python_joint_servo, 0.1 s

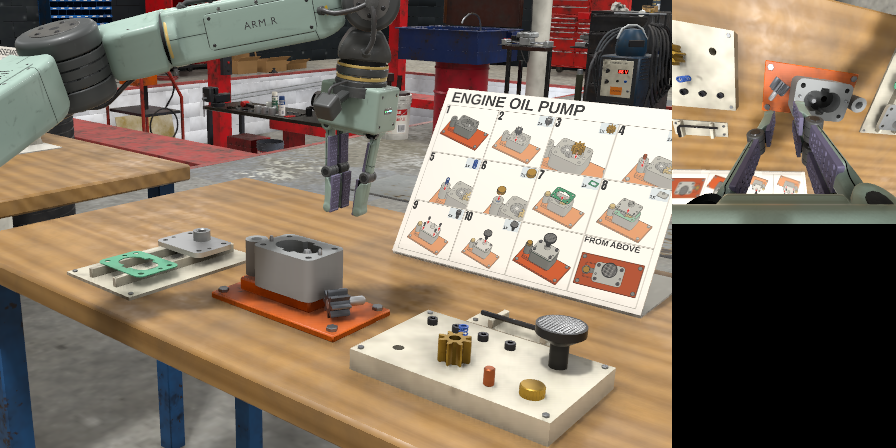R joints -57 105 81 79 -101 -106 -56, 763 181 168, -6 7 -100, -53 84 9, 22. Torso joints 617. Base. Camera 334 -716 420, 40 87 -28, 91 -41 1
arm.servo_j([-1.003, 1.835, 1.420, 1.371, -1.761, -1.847, -0.969])
arm.gripper.move(0.022)
torso.move(0.617)
base.move(0.000, 0.000, 0.000)

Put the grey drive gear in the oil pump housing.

arm.servo_j([-0.969, 1.823, 1.431, 1.379, -1.699, -1.832, -0.633])
